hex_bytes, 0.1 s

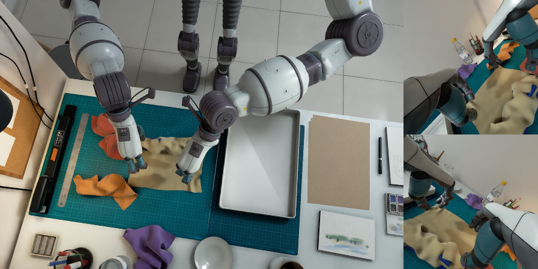R -188 945 230, 8 100 0, 3 0 -100, 70, tips 21 13 153, 30 103 155, 6 103 155. L -30 956 186, -3 100 -7, 47 7 88, 23, tips 21 -36 153, 30 -80 154, 6 -80 154. Base. Camera 1038, 1 96 29, 100 -1 0

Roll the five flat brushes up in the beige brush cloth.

8008008008008008006A08008008008008008008008008007E17E27D08288128D0C2980080D8008007F2800800800800800800800
